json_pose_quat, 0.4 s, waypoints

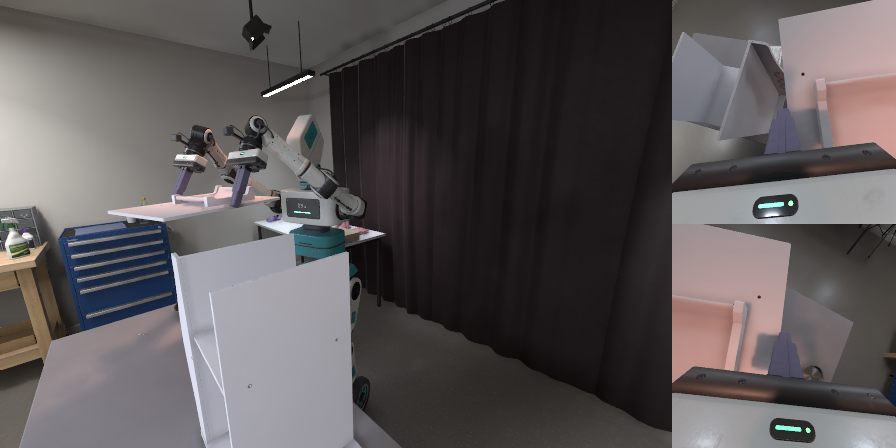R 650 -163 591, 49 -4 -87, 0 -100 5, 0. L 643 149 592, 49 7 -87, 5 -100 -5, 0. Base. Camera 1187 847 703, -82 -52 -22, -53 85 -3
{"right": {"position": [0.650, -0.163, 0.591], "rotation": [0.024, 0.967, 0.008, 0.253], "gripper": 0.000}, "left": {"position": [0.643, 0.149, 0.592], "rotation": [0.030, -0.967, -0.021, -0.252], "gripper": 0.000}, "base": [0.000, 0.000, 0.000]}

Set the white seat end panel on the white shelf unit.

{"right": {"position": [0.646, -0.139, 0.595], "rotation": [-0.006, 0.966, 0.025, 0.256]}, "left": {"position": [0.640, 0.127, 0.597], "rotation": [0.001, -0.966, -0.004, -0.259]}, "base": [-0.013, 0.000, 0.020]}
